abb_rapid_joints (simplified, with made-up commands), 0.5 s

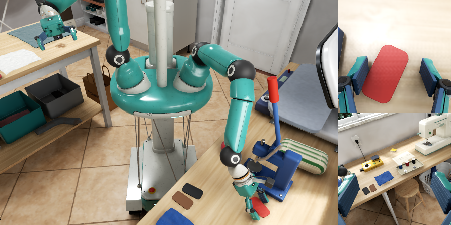R joints 74 -30 131 73 90 68, 311 -341 498, 91 39 -17, 36 -92 -15, 96. L joints 8 65 79 82 -42 121, 663 339 14, 41 49 -77, 77 -64 0, 72. Torso joints 578. Camera 1116 -3 858, -76 3 -64, 4 100 0
T_ROB_R: MoveAbsJ [74.4,-30.1,131.4,73.0,89.6,67.7], v10, fine, tool0;
T_ROB_R: g_MoveTo 96.0;
T_ROB_L: MoveAbsJ [7.7,65.5,79.3,82.4,-41.8,121.0], v10, fine, tool0;
T_ROB_L: g_MoveTo 72.2;
Set_torso [578.4];

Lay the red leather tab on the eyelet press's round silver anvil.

T_ROB_R: MoveAbsJ [74.3,-30.1,131.3,73.0,89.5,67.8], v10, fine, tool0;
T_ROB_L: MoveAbsJ [6.9,66.0,79.4,83.0,-42.1,121.3], v30, fine, tool0;
T_ROB_L: g_MoveTo 72.0;
